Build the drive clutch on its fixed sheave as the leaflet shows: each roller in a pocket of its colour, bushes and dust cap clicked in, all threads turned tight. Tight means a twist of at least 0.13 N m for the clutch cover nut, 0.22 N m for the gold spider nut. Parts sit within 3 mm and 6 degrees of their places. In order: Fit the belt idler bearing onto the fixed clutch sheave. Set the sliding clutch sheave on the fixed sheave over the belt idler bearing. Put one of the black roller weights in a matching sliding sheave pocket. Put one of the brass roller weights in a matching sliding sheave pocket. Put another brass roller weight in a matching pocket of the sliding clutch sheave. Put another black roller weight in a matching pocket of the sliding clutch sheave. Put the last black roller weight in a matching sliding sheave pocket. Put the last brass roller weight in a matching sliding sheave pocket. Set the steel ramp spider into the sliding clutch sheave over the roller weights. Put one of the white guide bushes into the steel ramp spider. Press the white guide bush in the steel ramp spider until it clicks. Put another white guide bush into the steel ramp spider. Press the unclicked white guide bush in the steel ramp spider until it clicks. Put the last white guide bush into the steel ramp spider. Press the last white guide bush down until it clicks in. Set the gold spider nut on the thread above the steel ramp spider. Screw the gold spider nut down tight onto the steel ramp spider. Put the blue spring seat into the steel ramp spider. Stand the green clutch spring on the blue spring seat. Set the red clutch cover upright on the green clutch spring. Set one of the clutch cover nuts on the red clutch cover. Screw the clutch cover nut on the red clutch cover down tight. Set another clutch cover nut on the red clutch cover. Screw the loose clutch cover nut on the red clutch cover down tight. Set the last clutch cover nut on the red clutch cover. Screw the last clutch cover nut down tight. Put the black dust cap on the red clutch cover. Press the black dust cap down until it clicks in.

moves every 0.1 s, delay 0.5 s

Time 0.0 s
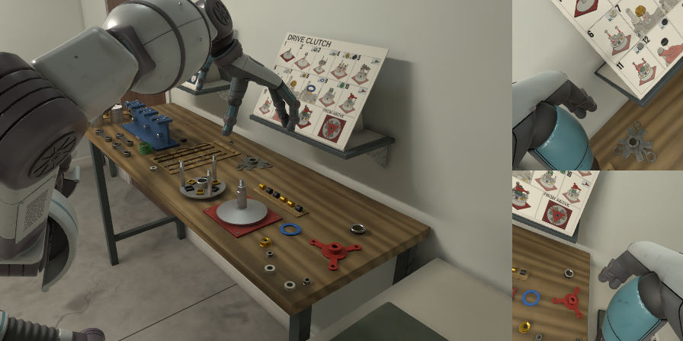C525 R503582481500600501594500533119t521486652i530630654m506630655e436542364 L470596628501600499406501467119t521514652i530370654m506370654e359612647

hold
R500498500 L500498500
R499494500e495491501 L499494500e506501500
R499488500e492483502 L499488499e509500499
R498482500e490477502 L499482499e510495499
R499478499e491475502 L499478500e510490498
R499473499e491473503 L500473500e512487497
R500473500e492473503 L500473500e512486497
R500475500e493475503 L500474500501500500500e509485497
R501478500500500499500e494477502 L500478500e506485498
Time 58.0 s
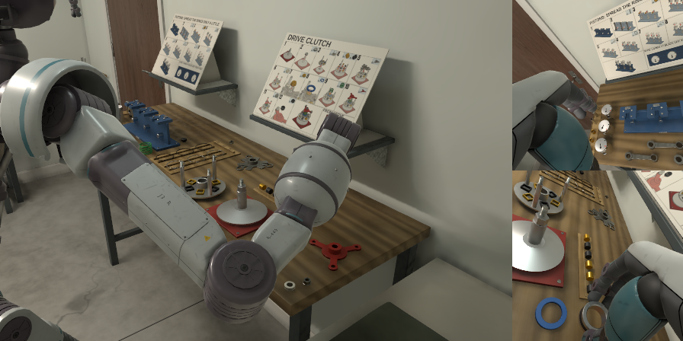C525 R533643521501600501473499596036t521527653i534583655m509583654e496625401 L324542675501600500460500408119t521514652i530370654m506370654e250574610

R452500526500487502500t503519496m499491497e519477515
R455507524500488501500e518477514
R463509520501490501500e515480513
R474508514501492501500
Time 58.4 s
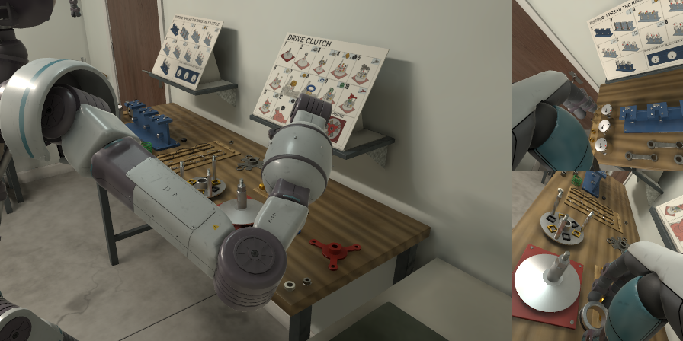C525 R513636530501600501457500590036t521527653i534583655m509583654e502619405 L324542674501600500460500408119t521514652i530370654m506370654e250574610

R486504508
hold
hold
hold
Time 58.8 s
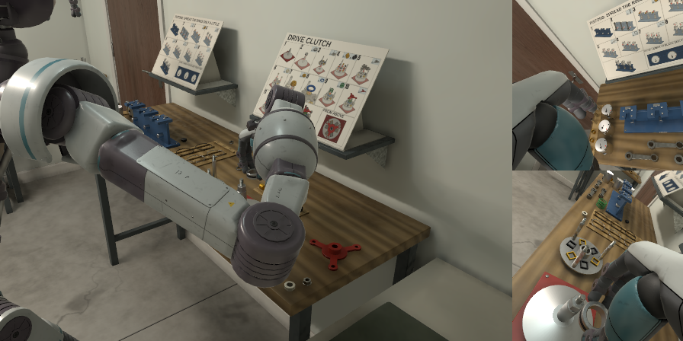C525 R497637538500600500444500583036t522527653i534583655m509582654e509610411 L324542674501600500460500408119t521514652i530370654m506370654e250574610

R500499500
hold
hold
hold
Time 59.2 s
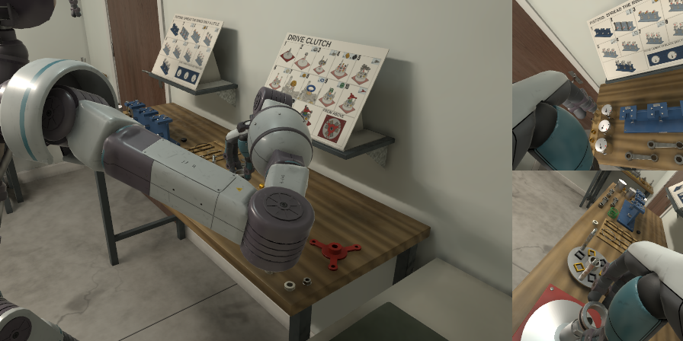C525 R491639541500600501440499580036t522527653i534583655m509582654e511608412 L324542675501600500460500408119t521514652i530370654m506370654e251574610

R500509501500500501500
R500518502499500502500t501519496
R501525502499500502500
R500525501
R500522500
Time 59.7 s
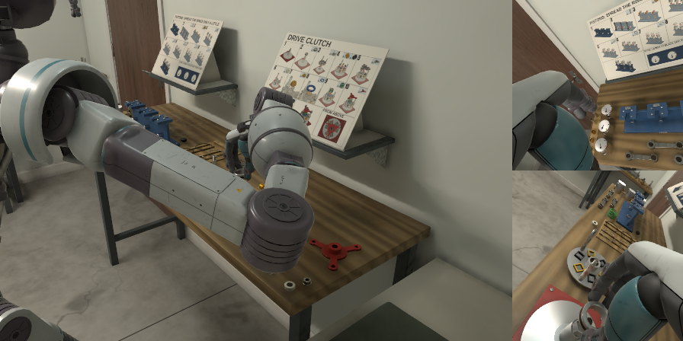C525 R491639541499600501440499580036t522527653i534583655m509582654e511608412 L324542675501600500460500408119t521514652i530370654m506370654e251574610

R500515500
R500508500
hold
hold
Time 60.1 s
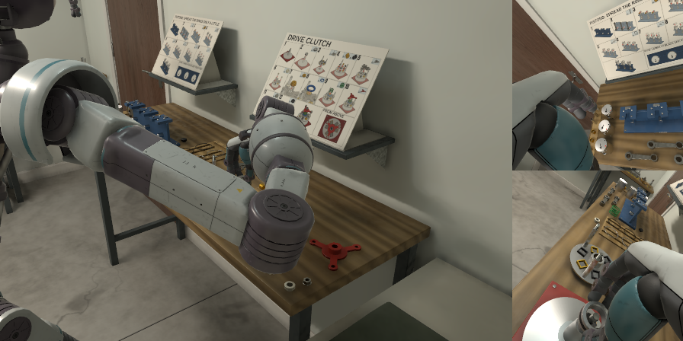C525 R491649542497600500440498580036t522527653i534583655m509582654e510609412 L324542675501600500460500408119t521514652i530370654m506370654e251574610

hold
R499509500
R499519500
R500525500e498502498
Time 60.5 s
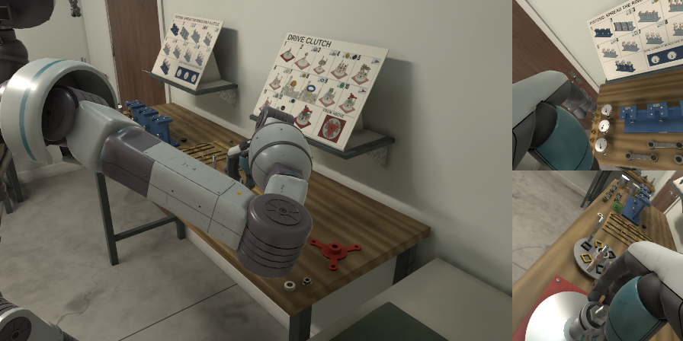C525 R492652542497600500440498580036t522527653i534583655m509582654e510610412 L324542674501600500460500408119t521514652i530370654m506370654e251574610

R500525501500500501500
R499521500
R499516500
R499509500
hold
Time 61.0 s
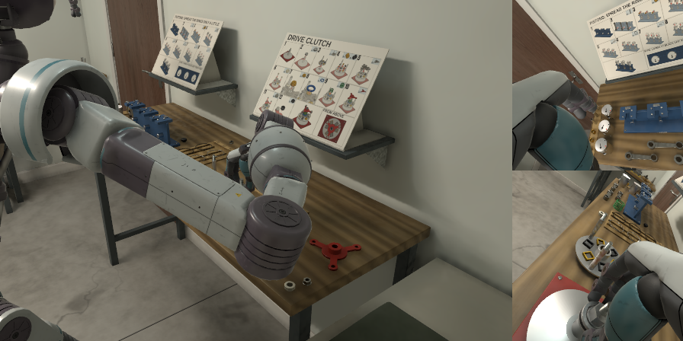C525 R492658542497600500440498580036t522527653i534583655m509582654e509611411 L324542674501600500460500408119t521514652i530370654m506370654e251574610

Rt500519496m500493498
hold
Rt500514497i499493498m500494498
R500500501t500505499i500498499m500498499
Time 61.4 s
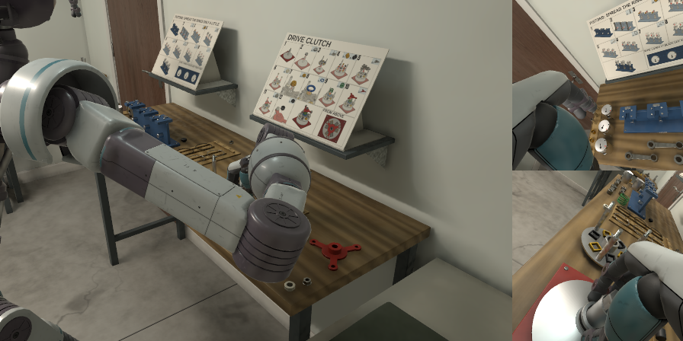C525 R491665542496600500440498580036t522526653i534582655m509582654e509612411 L324542674501600500460500408119t521514652i530370654m506370654e250574610

R500498501t501500500i500501500m499500500
R500487500t501500500m500501500
R500474500t501500500i500501500m500501500
R500462500t500499500i500501500m500501500
R500456500t500498500i500505500m500505500
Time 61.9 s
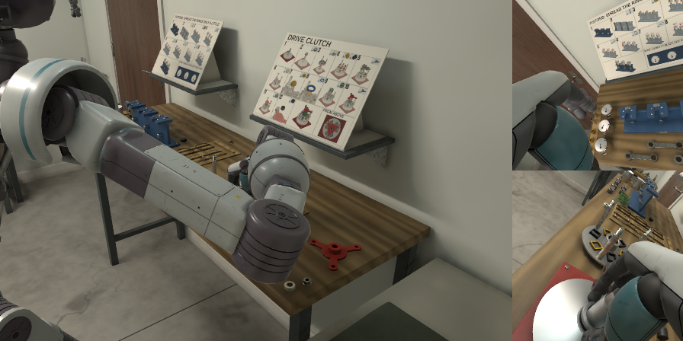C525 R491665542496600500440498580037t521526653i534582654m509582654e509612411 L324542674501600500460500408119t521514652i530370654m506370654e250574610

R500453501t500495500i500509500m500509500
R500453505t500494500i499510500m500510500
R500454515t500497500m500507500e519462517
R499455525499500499500
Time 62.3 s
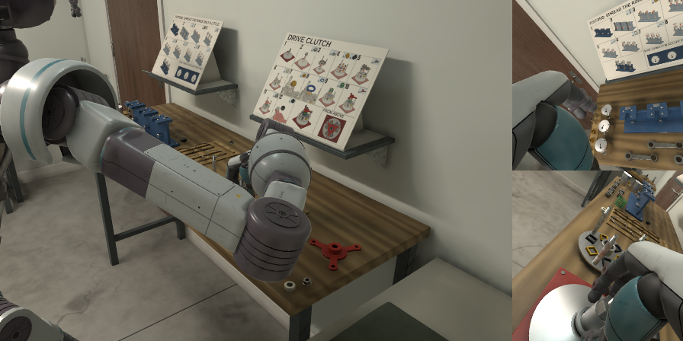C525 R491656542496600500440498580039t522525653i534584654m509583654e509611411 L324542674501600500460500408119t521514652i530370654m506370654e250574610

R499457532t500501500i500501500
R499460533500500499500
R499460533501500499500t500501500
R499460532501500498500e506419530
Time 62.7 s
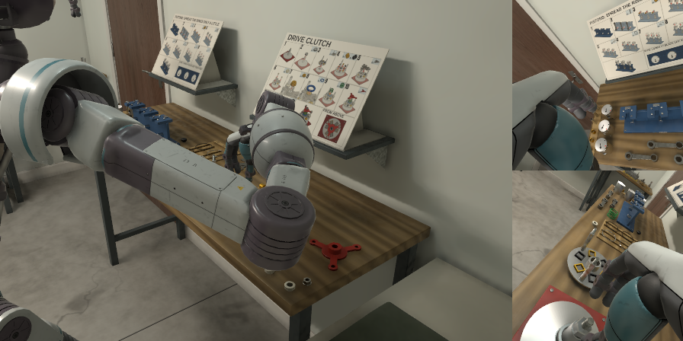C525 R491637544496600500440497580054t522519653i534594655m509594654e514603415 L324542674501600500460500408119t521514652i530370654m506370654e250574610

R499466528e502439528
R499475521e500462521
R500487512
R501495504
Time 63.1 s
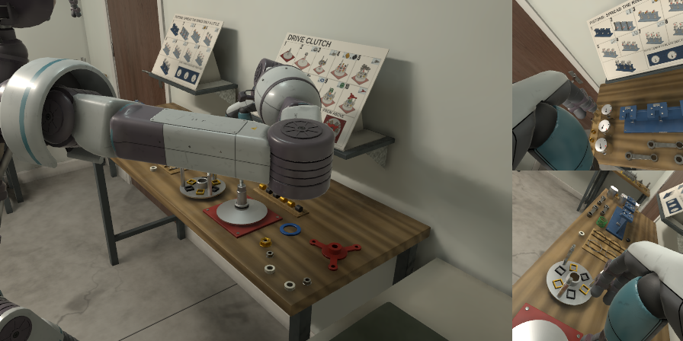C525 R491619557498600499440500580055t522520653i533595655m509595654e522570427 L324542675501600500460500408119t521514652i530370654m506370654e250574610

hold
hold
hold
R499500501
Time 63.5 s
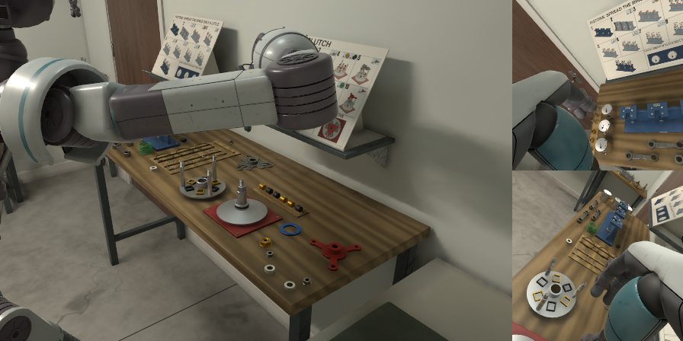C525 R490608567500600500440500580054t522520653i534595655m509595654e522550436 L324542675501600500460500408119t521514652i530370654m506370654e250573610

B500501498
B501504489
B503509475
B505515459
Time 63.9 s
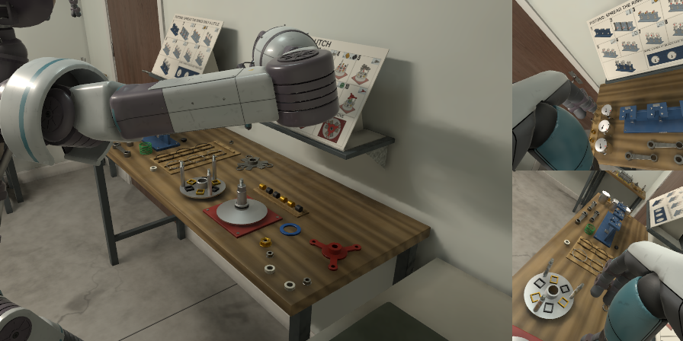C525 R490608566500600500440500580054t522520653i534595655m509595654e522550436 L324542674501600500460500408119t521514652i530370654m506370654e250573610

B507520445
B508524435
B510527427
R500500500 B510528423
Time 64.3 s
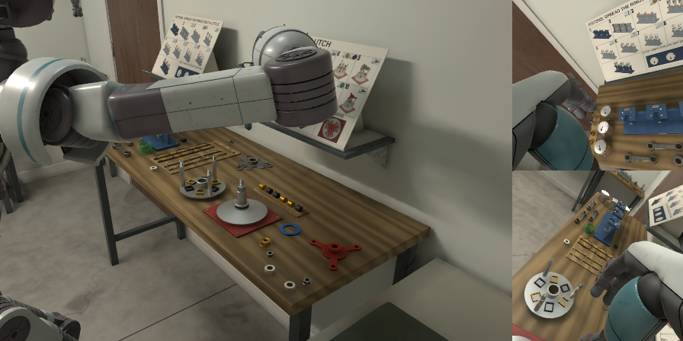C525 R493608562500600500443500582054t522520653i534595655m509595654e520550432 L332542677501600500456501410119t521514652i530370654m506370654e253574614

B510528422
B510527426
B509525432
B508521441
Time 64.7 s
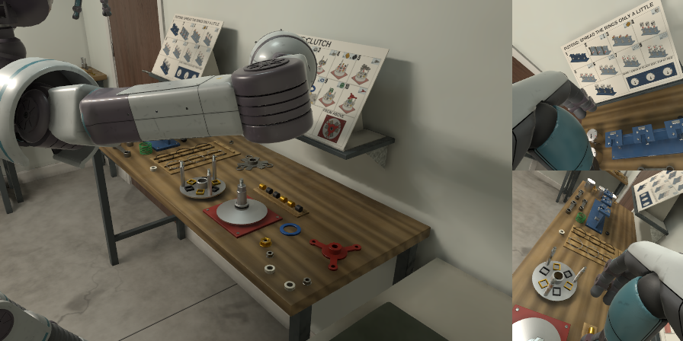C525 R499608542500600501460499592054t522520653i534595655m509595654e503550411 L363542685501600500440500420119t521514652i530370654m506370654e272574636

B506517452
B504512467
B502506482
hold
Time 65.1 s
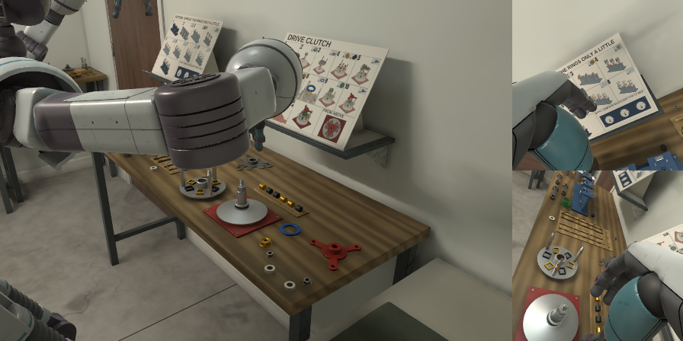C525 R502608521500600501477499597054t522520653i534595655m509595654e479551389 L394542687501600500426500432119t521514652i530370654m506370654e300573658

hold
hold
hold
hold
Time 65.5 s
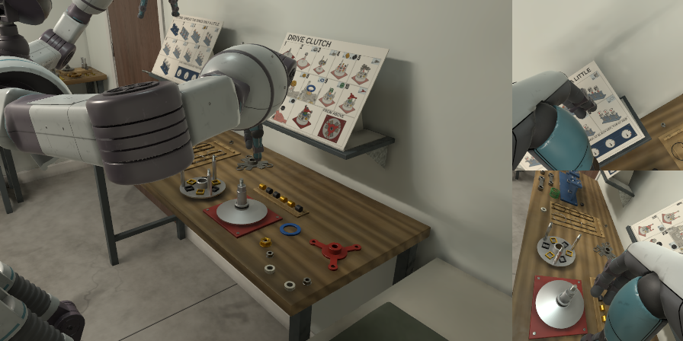C525 R502608509500600501488499599054t522520653i534595655m509595654e465551380 L413542686500600500420500440119t521514652i530370654m506370654e316573667

hold
Li501500500
Li502500500m501500500
Li503500500m502500500
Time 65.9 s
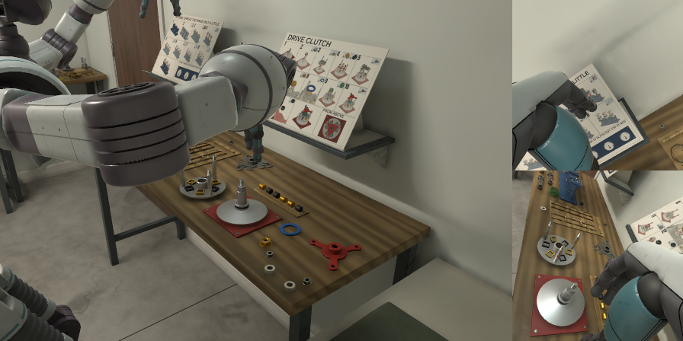C525 R502608509500600500488500599054t522520653i534595655m509595654e465550380 L412542685501600500420500440119t521514652i530370654m506370654e316573667

Lm503500500
hold
Li501500500
hold
hold
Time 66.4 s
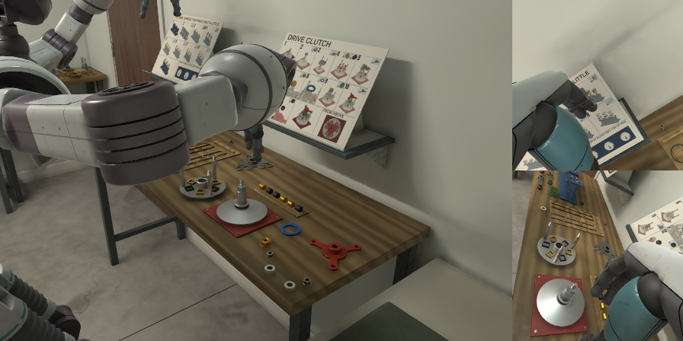C525 R502608509500600500488500599054t522520653i534595655m509595654e465550380 L412542686501600500420500440119t521514652i532371654m507370654e316573667

R506500492 L504508491500503500500t500498501i500505501m500502500e490497500
R512500484 L508517481500505500500t500495501i500508501m500506500e478494499
R519501475 L512526471500508500500t500492501i500511500m500509500e478498499
R523499469 L515529464500510499500t500489501i500510500m500510500e486506499
R525502467 L517536461500511500500t500488501i500510500m500511500
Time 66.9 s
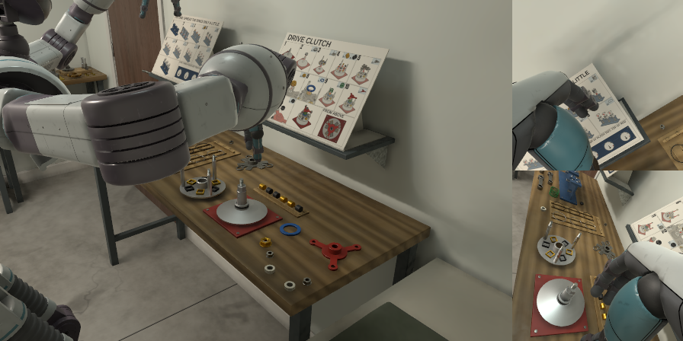C525 R502608509500600500488500599054t522520653i534595655m509595654e465550380 L412542685501600500420500440119t521514652i534371654m509370654e316573667

R525500470 L518535460500512500500i500510500m500511500
R520500477 L518536461499512500500i500511500m500511500
R514500484 L517536461499512500500t500499498i500511500m500511500
R507499492 L516535461499511500500t500496499i500511500m500511500
